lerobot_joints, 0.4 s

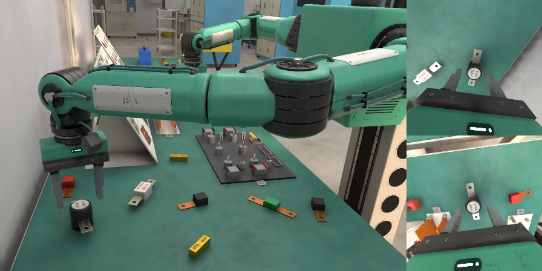R joints 110 89 -119 121 -94 83 -61, 417 -472 869, -1 0 -100, -100 -6 1, 62. L joints 85 24 -88 52 87 -87 -46, 781 239 869, 0 1 -100, 96 27 0, 62. Torso joints 570. Base. Camera 693 830 1229, -23 -90 -38, -97 23 4
{"right_j1.pos": 110.2, "right_j2.pos": 89.3, "right_j3.pos": -118.9, "right_j4.pos": 121.2, "right_j5.pos": -94.1, "right_j6.pos": 82.7, "right_j7.pos": -61.4, "right_grip.pos": 56, "left_j1.pos": 85.3, "left_j2.pos": 24.1, "left_j3.pos": -88.5, "left_j4.pos": 52.2, "left_j5.pos": 86.5, "left_j6.pos": -87.1, "left_j7.pos": -46.3, "left_grip.pos": 56, "t1.pos": 569.7, "forward.pos": 0.0, "left.pos": 0.0, "turn_left.pos": 0.0}

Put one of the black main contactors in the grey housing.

{"right_j1.pos": 106.0, "right_j2.pos": 88.2, "right_j3.pos": -120.8, "right_j4.pos": 119.8, "right_j5.pos": -96.9, "right_j6.pos": 77.1, "right_j7.pos": -61.2, "right_grip.pos": 56, "left_j1.pos": 82.4, "left_j2.pos": 23.3, "left_j3.pos": -88.4, "left_j4.pos": 50.9, "left_j5.pos": 85.0, "left_j6.pos": -84.4, "left_j7.pos": -46.5, "left_grip.pos": 56, "t1.pos": 569.8, "forward.pos": 0.2, "left.pos": -0.1, "turn_left.pos": 0.0}
